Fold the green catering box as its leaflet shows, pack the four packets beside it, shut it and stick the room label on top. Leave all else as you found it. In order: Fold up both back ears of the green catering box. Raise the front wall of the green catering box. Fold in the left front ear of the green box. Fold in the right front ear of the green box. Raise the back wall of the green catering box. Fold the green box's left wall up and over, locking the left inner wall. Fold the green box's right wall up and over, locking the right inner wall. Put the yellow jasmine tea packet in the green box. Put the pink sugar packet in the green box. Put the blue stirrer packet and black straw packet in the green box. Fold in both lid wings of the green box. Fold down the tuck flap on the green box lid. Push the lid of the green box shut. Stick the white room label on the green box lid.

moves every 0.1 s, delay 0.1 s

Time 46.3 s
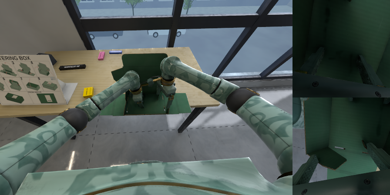C555 R519628332494598482462515591105e580578298 L489647341522598501506500400070e430590286

R506487514501510498500
R509484518503514499500
R509485519504517501505
R510486520503518501500
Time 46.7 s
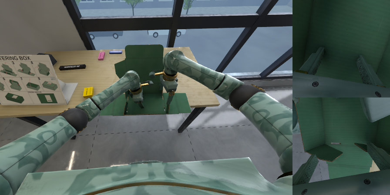C555 R521622338493599486478512597106e581574300 L489647341522598501506499400070e430590286

R510490519501518500500
R506495513501511500500
R502499506
hold
